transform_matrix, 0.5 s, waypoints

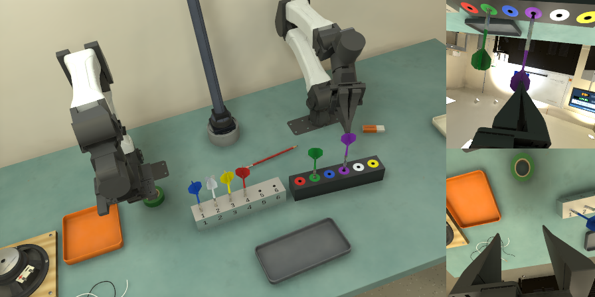R 263 -290 166, 0 1 -100, 1 100 1, 75. L 297 247 169, 87 -34 -35, 36 93 0, 0. Camera 914 -173 869, -70 12 -70, 30 95 -13
right matrix: -1.000 0.015 0.000 0.263 0.015 1.000 0.013 -0.290 0.000 0.013 -1.000 0.166; gripper: 0.075
left matrix: -0.328 0.362 0.873 0.297 0.127 0.932 -0.339 0.247 -0.936 -0.001 -0.352 0.169; gripper: 0.000

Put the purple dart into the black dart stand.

left matrix: -0.322 0.363 0.874 0.297 0.125 0.932 -0.341 0.246 -0.938 0.000 -0.345 0.144
